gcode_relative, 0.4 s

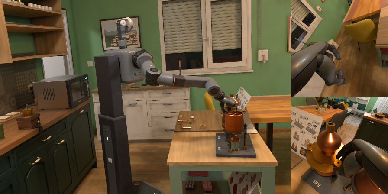R 278 -722 1004, 29 30 -91, 72 -69 0, 25, tips 17 26 124, 25 68 125, 6 68 125, -13 40 65. L 521 351 1168, 0 0 -100, -100 9 0, 17, tips 17 -23 108, 26 -69 109, 6 -44 75, -13 -40 66. Base. Camera -1165 -1654 1464, 63 75 -20, 75 -65 -8

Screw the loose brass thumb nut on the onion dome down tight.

T1 G91 G1 X0.7 Y0.6 Z3.1 A0.4 B0.4 C-16.9 S1.5
T1 M100 (thumb) 2.9 22.8 -9.0
T1 M100 (index) -0.9 -12.7 -3.5
T1 M100 (middle) 0.0 -12.4 -4.7
T1 M100 (ring) 0.3 -0.2 -2.9
